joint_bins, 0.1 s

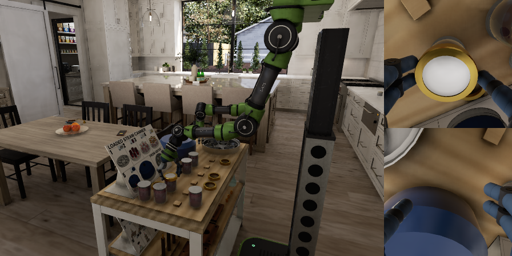R joints -7 15 73 -38 -76 -104, 581 -221 938, -1 1 -100, -46 89 2, 84, tips 0 -51 145, 12 50 147, -12 50 147. L joints -1 11 71 -35 -62 -114, 565 261 898, -1 -2 -100, 60 80 -2, 68, tips 0 42 145, 12 -43 146, -12 -43 146. Torso joints 828. Base. Camera 16 1293 1516, 36 -88 -29, -92 -38 0

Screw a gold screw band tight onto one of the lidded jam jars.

128 128 128 128 128 128 170 128 128 128 128 128 128 128 128 128 126 133 123 123 112 153 150 128 131 128 128 125 128 128 125 128 128 128 128 128
